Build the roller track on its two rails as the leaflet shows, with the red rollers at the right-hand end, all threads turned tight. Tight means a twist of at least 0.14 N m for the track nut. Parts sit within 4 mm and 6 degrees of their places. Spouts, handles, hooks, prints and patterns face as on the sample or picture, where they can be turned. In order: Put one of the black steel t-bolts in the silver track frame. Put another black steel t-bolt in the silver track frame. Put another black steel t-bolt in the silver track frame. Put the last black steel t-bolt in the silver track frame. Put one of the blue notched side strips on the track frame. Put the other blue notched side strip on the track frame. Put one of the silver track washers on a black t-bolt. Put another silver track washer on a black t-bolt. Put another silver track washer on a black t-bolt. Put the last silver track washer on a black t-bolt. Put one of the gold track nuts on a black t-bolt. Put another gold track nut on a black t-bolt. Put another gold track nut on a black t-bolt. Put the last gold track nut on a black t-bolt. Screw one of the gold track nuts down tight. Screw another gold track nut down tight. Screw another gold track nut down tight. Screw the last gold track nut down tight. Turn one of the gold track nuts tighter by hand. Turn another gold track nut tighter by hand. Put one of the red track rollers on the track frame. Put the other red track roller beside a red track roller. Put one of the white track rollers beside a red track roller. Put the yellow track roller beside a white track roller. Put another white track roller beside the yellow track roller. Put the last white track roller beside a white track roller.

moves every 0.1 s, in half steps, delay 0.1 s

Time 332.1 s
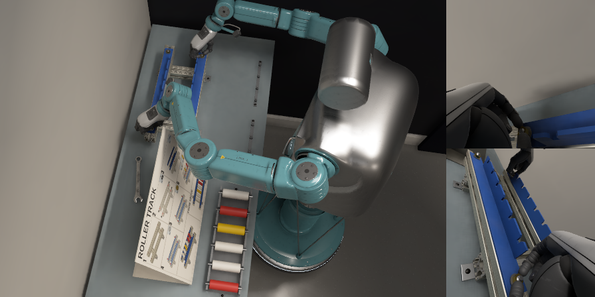C565 R495878522500600500416500446002t518534606i518559608m506544574e583828522 L453878442500600500591500540002t517466606i518440608m507456574e500810385

R501500501500540500500t501505496i501493496m500500498 L497500500500538500500t501496498i501505497m500500499e483490465
R503502503500576500500t501512493i502488492m500500497e545534501 L497500500499572499500t501490494i502511493m500500497
R503500500500596500500t502513492i503487492m500500497 L497500500492588500500t502486492i503513492
R503500500500602500500t501513493i503486492m500500497 L497500500483590503500i502511493m500500497
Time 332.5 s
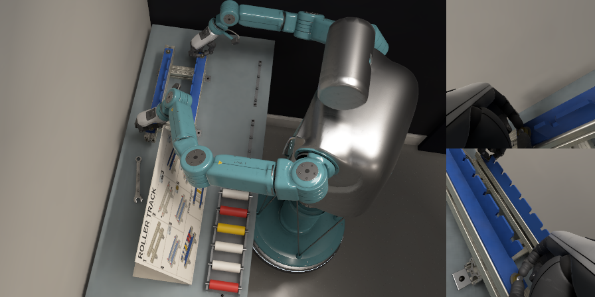C565 R495878522501600500402501481001t518535605i518558607m506544572e588831523 L452878442500600499600500507002t518467606i518442607m507456572e497808378

R503502500500606500500t501512494i503487493m500500497 L497500500473590508500t501486493i502512494m500500497
R503502500500612500500i503488493m500500497 L499500501462590517500t501487494i502511495m500500497e491472489
R503502500500616500500t501510495i503489494m500500497 L499500501461580521500t500488494m500500497
R503502500501618499500i501489494m500500497 L497500500476546514500t500489494i502510495m500500497
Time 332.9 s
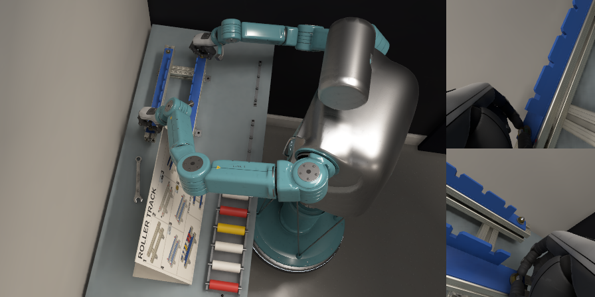C565 R496878522500600499417501556001t518535606i522558608m506544568e590839516 L452878442485597480583501445002t519466607i518443608m507456568e495804371

R501502499501620499500t500509495i497491494m500500497 L496500499490516505500t500490494i502509495m500500497
R500502497501620499500t501509496i498491495m500500497 Lt500491495i502508496m500500497
R503502497503604497500t501508496i500492495m500500497 L496500499500500500500i501507496m500500497
R501500499503560497500t502508496m500501498 Lt500492496m500499498
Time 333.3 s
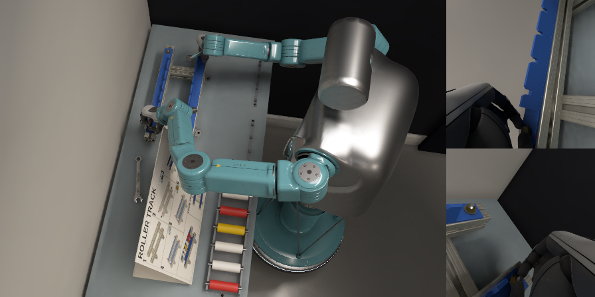C565 R496878521499600499489501599002t517534606i518558608m506544565e575840500 L452877442479595476575500434002t518466606i519443608m507456565e494802372

Lt500493496i501506497
R500500500501504499500i502493496 L499500499m500499499
Rt501507497 Li501506497
R500502500500500500500
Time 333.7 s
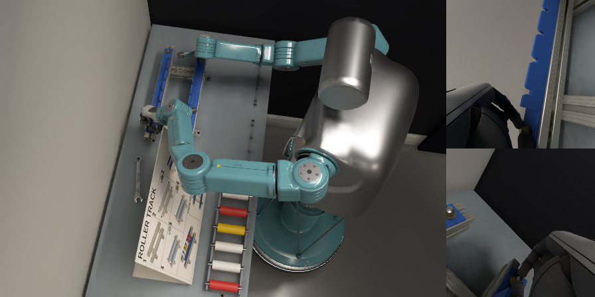C565 R497878521500600500506500600002t518534606i519558608m506545563e568837494 L451877442479595476575500434002t518466606i519443608m507455563e494802371

hold
hold
R500502500499504499500t500505498i500495498 L499500499499504501500t500495498i501504498
R500502500499506499500t500501500i500499500 L499500499497506503500t500499500i500501500
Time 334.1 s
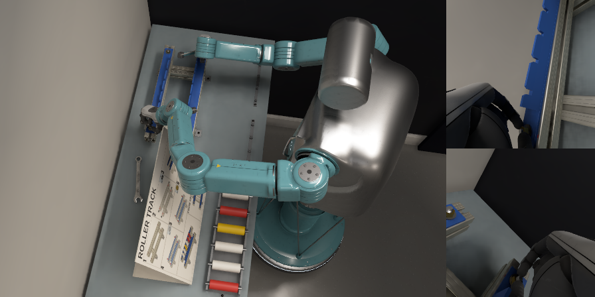C565 R497878521500600500506500600002t518534606i520558608m506545563e568837494 L451877442479595476575500434002t518466606i518443608m507455562e494802371

R500502500500500500500t500499500i500501500 L499500499500500500500t500501500i500499500
R500502500500484500500t500498500i500502500 L499502499507486496500t500502500i500498500
R499502501500446500500t500497501i500502500e545524537 L499502499522456485500t500503501i500497500
R497502503500408500500t500497501i500503500 L500502497535428478500t500503501i500497500
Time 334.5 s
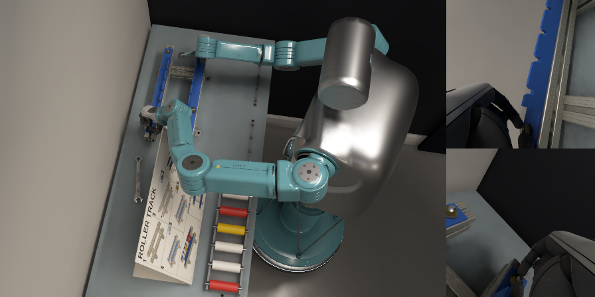C565 R496878521500600500499500600004t518533606i519559608m506545563e569837495 L451877442482596478579501439004t518468606i518441608m507455562e494803371

R499500504500390500500t500497500i500503500 L501500499538412483500t500503500i499497500e506522511
R499500501500384500500 L501502499532404492500t500502499
R497500500499384501500m500500501 L501500501521402498500t500500499i500498500m500501505
R497498500499384501500t500501500i499501500m500499505e552472570 L503500500508406500500t499499500m500502507e524514574
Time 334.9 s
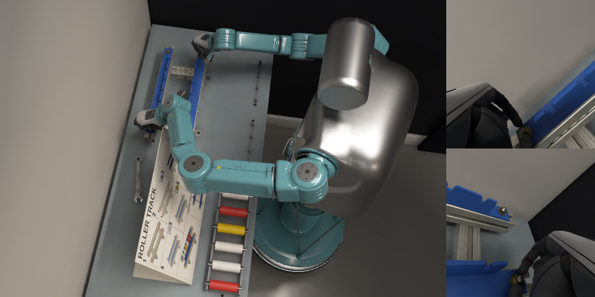C565 R496879522501600500428501569009t518529606i519562608m506545563e584842508 L452878442500600498600500500009t518471606i518438608m507455563e496807373

R497498500499388501500i499501500m500500506 L504500501500440500500i500499500m500501508
R496498502499394501500i499501500m500500506 L501500501499478501500m500500506
R496498499499396501500m500500506 Lm499500505
R496498499497398500500m500499505
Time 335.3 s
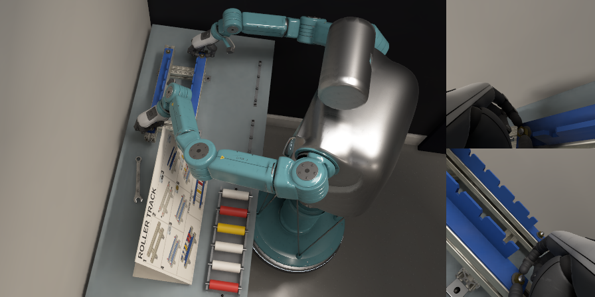C565 R496879522501600501400501496008t518530606i518563608m506544570e591835521 L453878442500600500593500536008t518470607i518437608m507456572e499809384

R496496502499422501500
R497496500497462503500 Lm500500501
hold
R500498500500498500500
